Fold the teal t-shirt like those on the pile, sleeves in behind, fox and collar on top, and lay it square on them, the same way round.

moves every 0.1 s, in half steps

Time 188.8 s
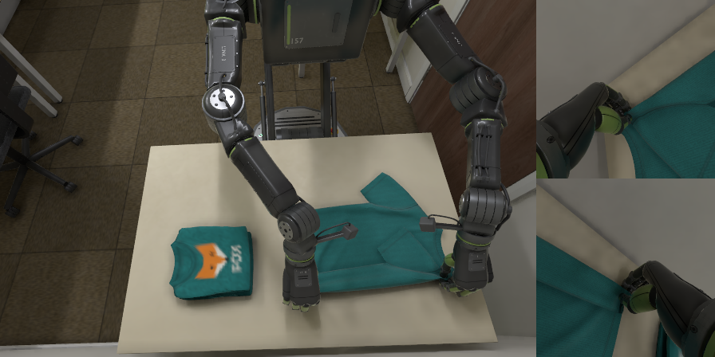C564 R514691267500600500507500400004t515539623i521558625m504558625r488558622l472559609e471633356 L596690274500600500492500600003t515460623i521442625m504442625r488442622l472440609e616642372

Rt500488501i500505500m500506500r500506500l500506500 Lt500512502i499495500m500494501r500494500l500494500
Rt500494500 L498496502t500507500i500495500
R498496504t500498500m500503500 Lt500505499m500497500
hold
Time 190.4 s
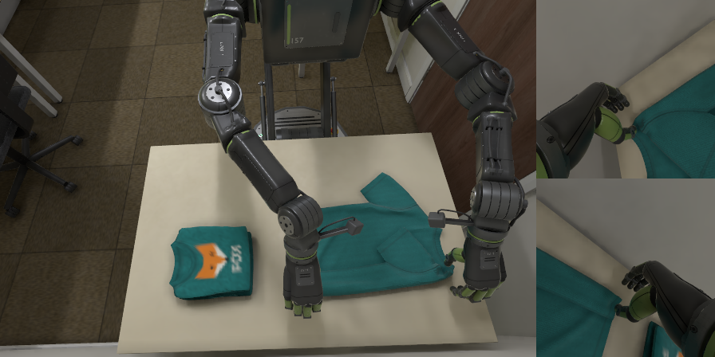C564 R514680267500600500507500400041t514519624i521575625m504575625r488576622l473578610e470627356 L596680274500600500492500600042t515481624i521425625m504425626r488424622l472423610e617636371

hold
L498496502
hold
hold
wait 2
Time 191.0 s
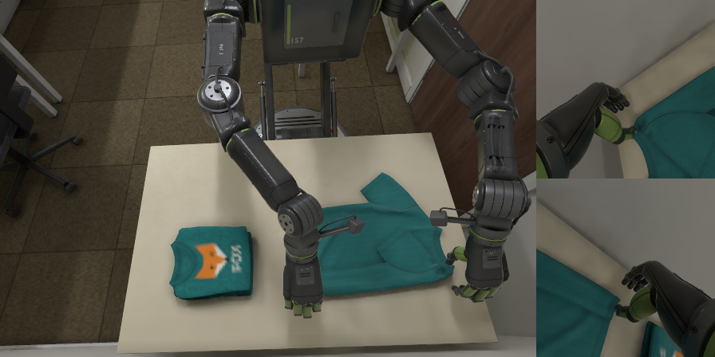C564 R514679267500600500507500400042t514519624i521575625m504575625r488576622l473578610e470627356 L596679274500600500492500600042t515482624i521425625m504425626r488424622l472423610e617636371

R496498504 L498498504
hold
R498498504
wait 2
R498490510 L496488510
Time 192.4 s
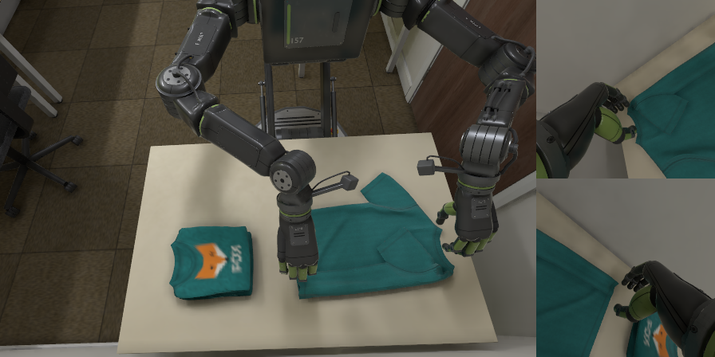C564 R512667285500600500510500400040t515519624i521574625m504574625r488575622l472577610e450619359 L589666296500600499490501599040t515481624i521426625m504426625r488425622l472423610e632633382

R492492562 L477492581
R492494566502498498500 L477492583
R492494568 L475494585
R492494570 L473496587e525496527
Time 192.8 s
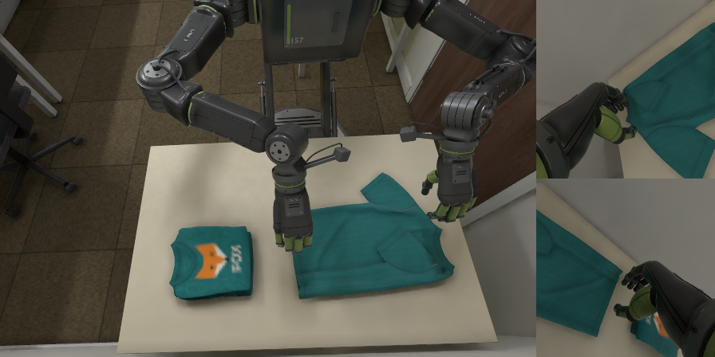C564 R510666299500600500510500401040t515519624i521574625m504574625r488575622l472577610e440618362 L585665314500600499490501599040t515481624i521426625m504426625r488425622l472423610e639634389

R492494570 L475496589502498500500
R492496568502498500500 L477496585
R494498560 L477498577
R497498544 L482498557
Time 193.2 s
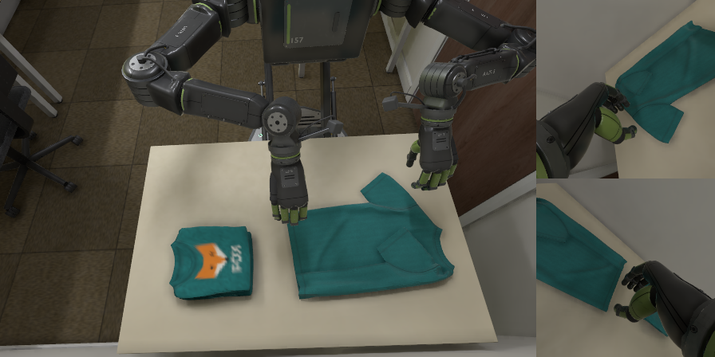C564 R509666313501600500511500401040t515519624i521574625m504574625r488575622l472577610e433617365 L580665333500600500489501599040t515481624i521426625m504426625r488425622l472423610e643634393

R497498528 L489498536
R498498514 L495500518
L498500506500500500500
hold
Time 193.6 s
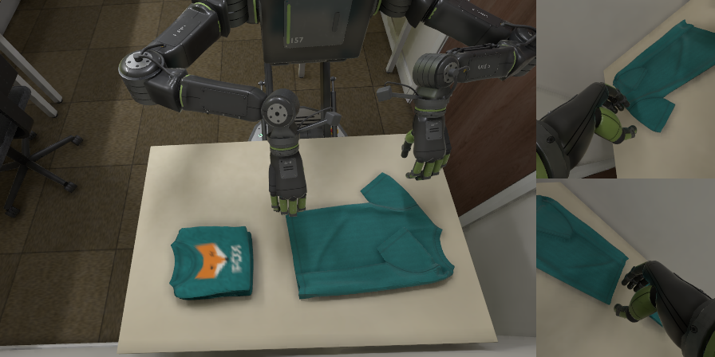C564 R508665317500600500511500401040t515519624i521574625m504574625r488575622l472577610e432617366 L578665337500600500489500599040t515481624i521426625m504426625r488425622l472423610e643634394

hold
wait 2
R500498500
hold
hold
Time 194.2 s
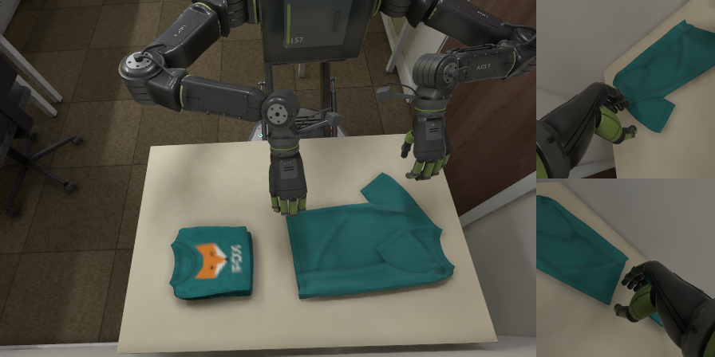C564 R508665317500600501511501401040t515519624i521574625m504574625r488575622l472577610e432617366 L578665337500600500489500599040t515481624i521426625m504426625r488425622l472423610e643634394

hold
R500510500t500503500i500499500m500499500r500499500l500499500 L496508504
R498522500t500509499i500496500m500498500r500498500l500497500 L494520506r500501500l500501500
R498534500498498500500t500506499i500498500 L490534506t501494500i500503500m500502500
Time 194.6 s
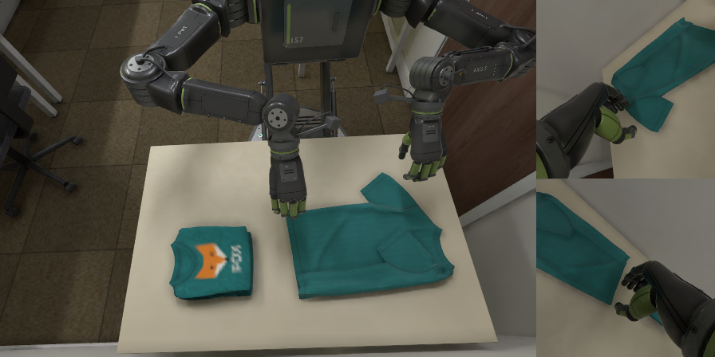C564 R508669316500600501511500401034t515524624i521572625m504573625r488573622l472575610e432618366 L578668338500600500488500599040t515481624i521426625m504426625r488426622l472424610e643635394

R498542500t501515497i500492499m500495499r500497500l500497500 L488542508t500497500i500502500r500502500l500502500
R496548500t500502500i500499500m500499500 L488546510500498500500t501491499i500505499m500503499
R496548498t501510498i500494499m500497499r500497500l500497500 L488546508t500501500i500501500m500501500r500502500l501502500e494514498
R496548498500498502500t499497501i500500501m500499500 L488546508t500496500i500503500m500502500e492516498
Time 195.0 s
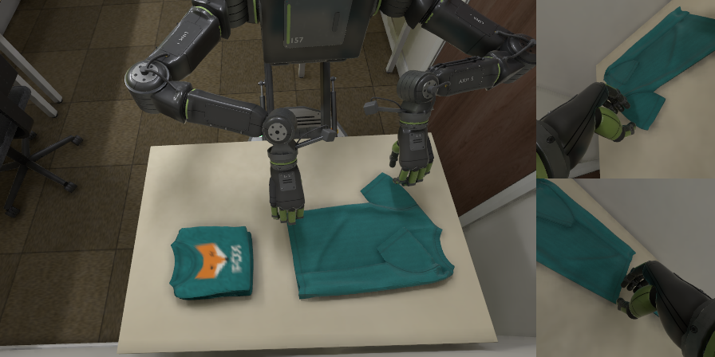C564 R508680316500600500512500401021t516533622i521567624m504570624r488570622l472572610e432623366 L575679339500600500488500599031t515475624i521430625m504429625r488428622l472426610e642639394

R498544498t500506499i500495500m500497500r500498500l500498500 L488544508t500503501i500498501m500499501r500502500
R498536500t499496502i500502501m500501501 L490536508t500496500i500501500m500501500l500501500
R498526500t499494502m500499501 L494526506t500502500i500499500
Ri500502500 L496512504
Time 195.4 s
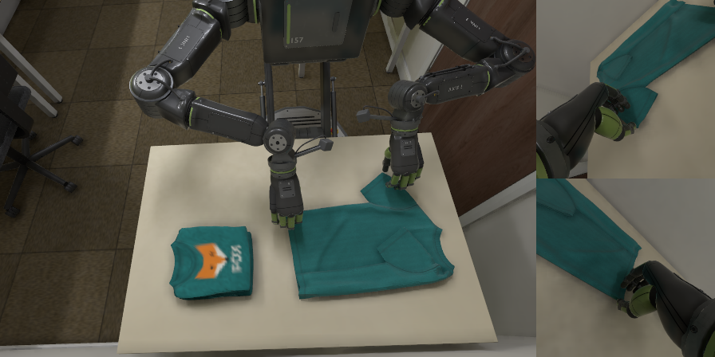C564 R507687315499600500513500401025t515529624i521568625m504569625r488569622l472571610e432628365 L573686340500600500487500599030t515475624i521430625m504429625r488429622l473427610e641643394

R500500502
R500498502t500498500
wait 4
L500498500
hold
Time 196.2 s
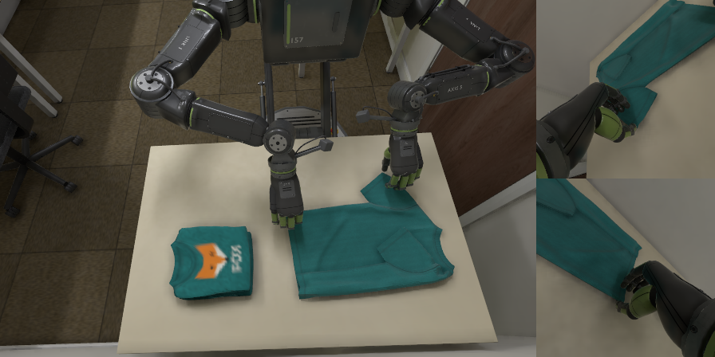C564 R508688315499600500513500401027t515526625i521567625m504568626r488569622l472571610e433628365 L573687340500600500488500599032t515477624i521429625m504429625r488429622l473427610e641644394

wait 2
R498500502 L500500502
R498504502 L500506500
R500508502 L500510500
R500510500 L498508500
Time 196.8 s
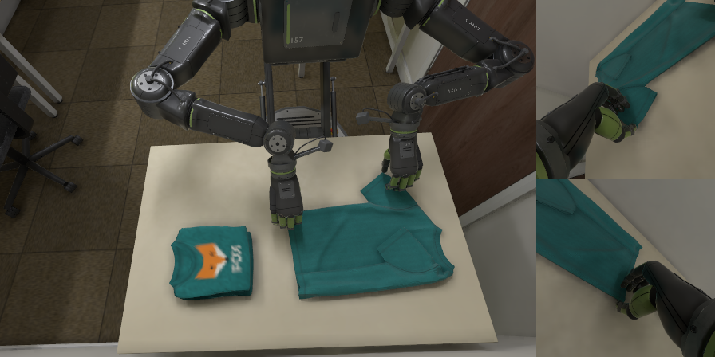C564 R508689315499600500513500401027t515526625i521567625m504568626r488569622l472571610e433628365 L573688340500600500488500599032t515477624i521429625m504429625r488429622l473427610e641644395

R500510500 L498508498
R498508502 L500510498
R498508502 L500510500500498500500
R500508502500500498500 L500508500
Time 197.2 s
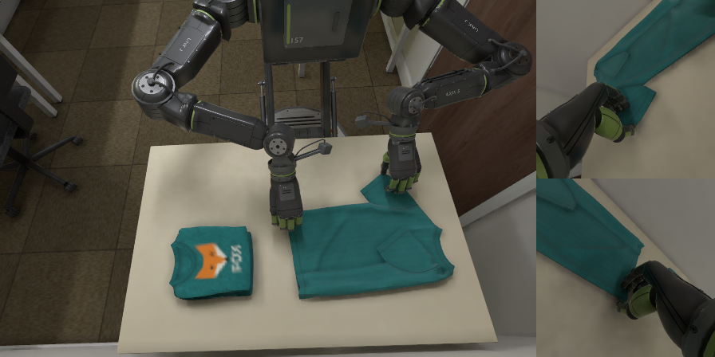C564 R507691315499600500513500401027t515526625i521567625m504568626r488569622l472571610e433630366 L573690339500600500487500599032t515477624i521429625m504429625r488429622l473427610e641645395

R500508502 L500508500
R498506502 L500506500
R500498502 L500498502
hold
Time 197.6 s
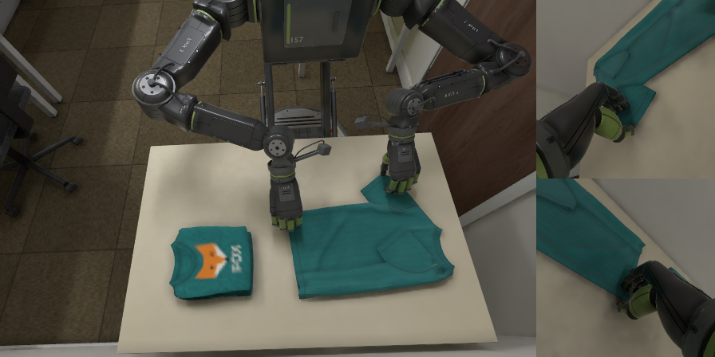C564 R508692315500600500513500401027t515526625i521567625m504568625r488569622l472571610e433630366 L573691339500600500487500599032t515477624i521430625m504430625r488429622l473427610e641646395

hold
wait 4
R498500502 L498500502
R498502502m501501500 L498502502
hold
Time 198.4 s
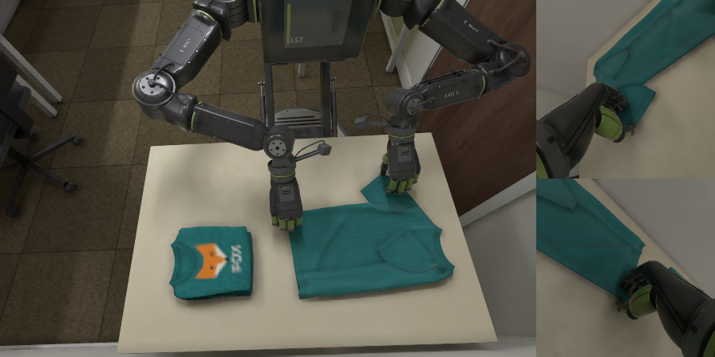C564 R508692315500600500513500401027t515526625i521567625m504568625r488569622l472571610e433630366 L573691339500600500487500599032t515477624i521430625m504430625r488429622l473427610e641646395

R500504502 L500502502m500499501
L500504502
R500504502500500500500t500502500i500499501m500499501r500498500l500498500 Lt500498500i500502500m500501500r500502500l500502500
Rt501506499i500499500m499500500r500494500l500494500 Lt501490498i500504499m500502499r500505500l500506500
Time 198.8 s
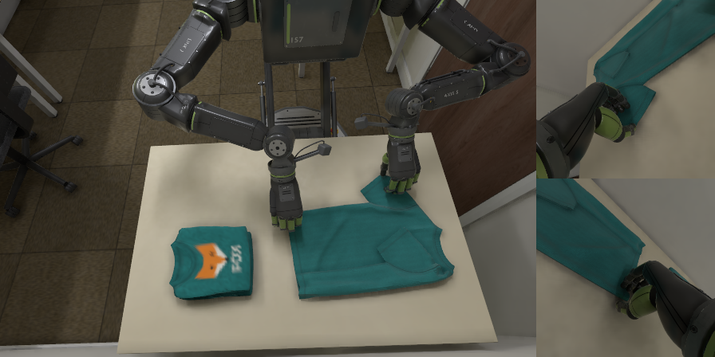C564 R508692315500600499513499401025t515527624i521566625m505567625r488568622l472570610e433631366 L573691339500600499487501599030t515476624i521430625m504431625r488430622l472428610e641646395

Rt500502500i500499500m499499500r500498500l500498500 Lt502478494i500511497m500506498r500505500
Lt503471490i500515496m500508498r500504500l500504500
R498504502 Lt502481493i500511497r500503500l500503500
Rt500499500m500499501 L498502504t500495499i500505500r500504500l500504500
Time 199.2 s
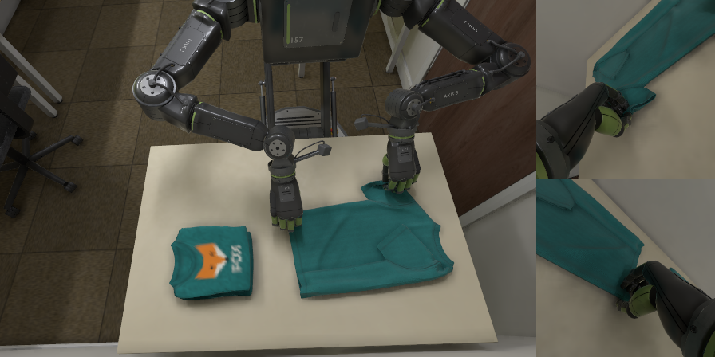C564 R508692315500600499513499401022t515529624i521566625m504566625r488566622l472568610e433631366 L573692339500600500487500599001t517455618i521440623m504438623r488436622l472434610e641646395

Rt500499500 Lt499503502i500502500m500501501r500504500l500504500
Ri500500501 L498504502t499506503i500501501m500500501r500504500l500503500
Rt500501500i500498501m500498501r500498500l500498500 Lt499506503r500503500l500503500
Rt501505499i500499500m500499500r500495500l500494500 Lt499506502i500499501m500499501r500501500l500501500
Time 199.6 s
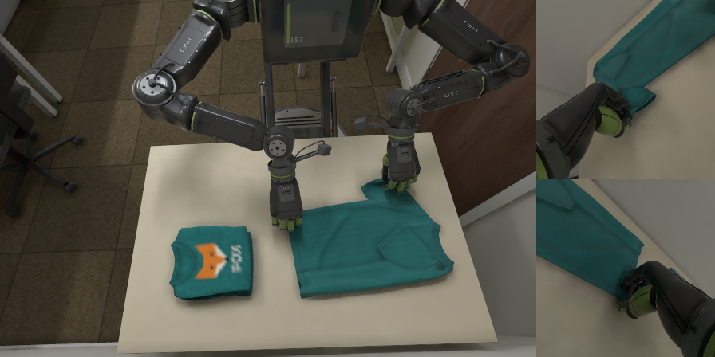C564 R508692315500600499513499401021t515528624i521565626m504564625r488565622l472567610e433631366 L573692339500600499486501599005t516460622i521441624m504439623r488440622l472438610e641646395

Rt500502500i500499500m500499500r500499500l500498500 L500504504t499508502i500496501m500497501r500497500l500497500
Lt499510503i500494502m500495502r500494500l500494500
Lt500509502i500493502r500494500l500494500
Rt500499500 L500504502t500508502i500493502m500495502
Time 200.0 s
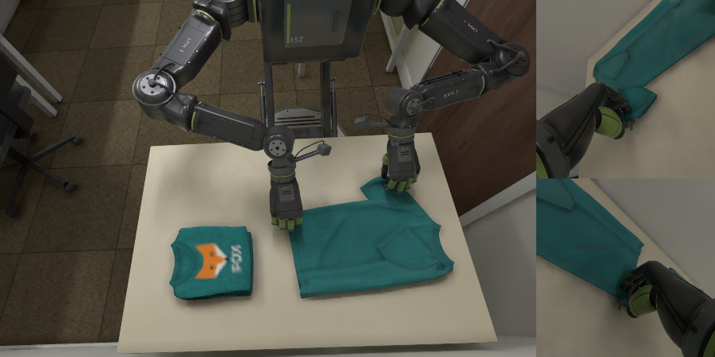C564 R508692315500600499513499401019t515530624i521564626m504564625r488565622l472566610e433631366 L573691339500600499487501599017t515469624i521438624m504437624r488435622l472433610e641646395

L500504502t500507501i500493502
Ri500499500 Li500493501m500496501
Rt500502500i500497499m500498500r500498500l500499500 L500504502t500501500i500497501m500500501r500502500l500502500
Rt500506499i500496499m500499500r500494500l500495500 Lt501492499i500501500m500501500r500506500l500506500
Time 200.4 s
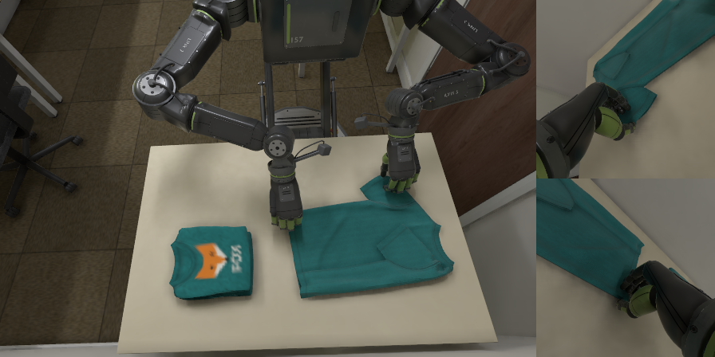C564 R508692315500600499513499401017t515531624i521562625m504563625r488564622l472565610e433631366 L573691339500600500487500599023t515473625i521435625m504435625r488435622l472433610e641646395

Rt500502500i500499500m500499500r500498500l500499500 Lt501484496i500506498m500503499
Rt501506498i500497499m500499500r500495500l501495500 L500504502t502477493i500510497m500505498
Rt501513496i500493498m500497499 Lt501484495m500504499r500502500
Rt502517494i500491497m500496499 Lt501494498i500504500m500501500l500501500
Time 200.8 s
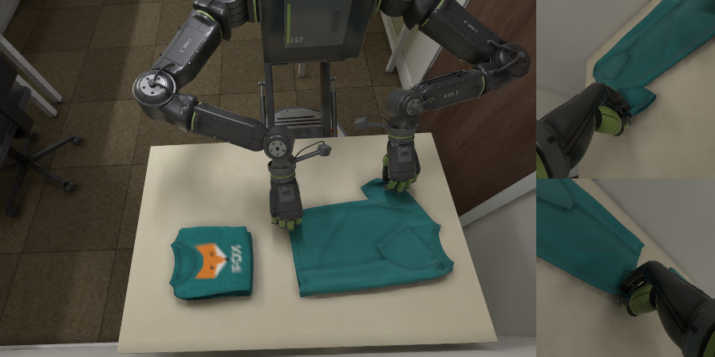C564 R508693315500600499513499401004t516540622i521558624m504560624r488558622l473560610e433631366 L573692339500600500487500599001t516456621i521441623m504440623r488440622l472438610e641646395

R500504504t501511496i500494498 Lt500500501i500502500r500502500l500502500
Rt500504498i500497499r500499500l500499500 L500504502t500503501i500501500m500499501
Rt500501500i499498500m500500501r500499500 L500504502t500504501r500502500l501502500
R498504502t500498501i500500501m500501501 Lt500504501i500499501
Rr500499500l500499500
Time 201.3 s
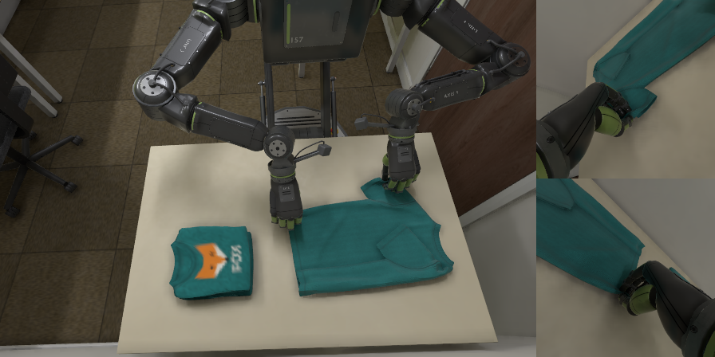C564 R508693315500600499513499401003t516540622i521557624m504559624r488557622l473559610e433631366 L573692339500600500487500599005t516461622i521442624m504439624r488443622l473440610e641646395

Rt500506498i500496499m500499500r500498500l500498500 Lt500498500i500501501m500500501
Rt500508498m500498500 Lt500496499i500501500
Rt501516494i499491497m500496499 Lt501487495i500506498m500503499r500501500l500501500
Rt503523489i499487495m501494498 Lt502478490i499512495m500506498l500502500
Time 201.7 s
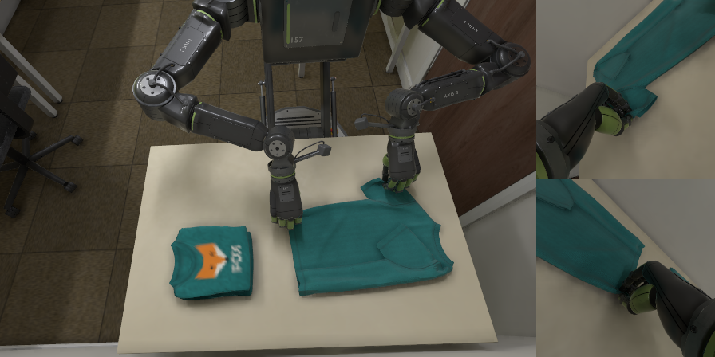C564 R508693315500600499513499401000t516542622i521556624m504558624r488555622l473557610e433631366 L573692338500600499487501599000t516457621i521443624m504441624r488443622l473441610e641646395

Rt504531482i499481492m501491497r500499500l500499500 Lt505468482i499518492m500509496
Rt505533480i499480491m501490496 Lt505468480i499520491m501509496r500501500
Rt505533479i498479490m500490496r500498500 Lt505467480i499521491r500502500l500501500
Rt506532480i497478490m500490496l500498500 Lt505467479i499522490m501508497l500501500
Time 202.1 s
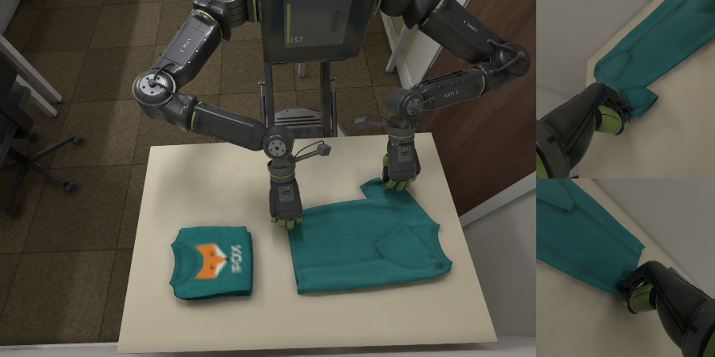C564 R507693315500600499513499401000t515547620i523556624m504556624r488554622l473556610e433631366 L573692339500600500487500599000t516454621i525444624m505444623r488445622l473443610e641646395

R500504502m500489496r500498500 Lr500502500l500502500
Lt505468479m500510496
Rt506530481i496478489m501489495r500498500l500498499 Lr500501500
Rt506530481i496477489 Li497521490
Lr500501500
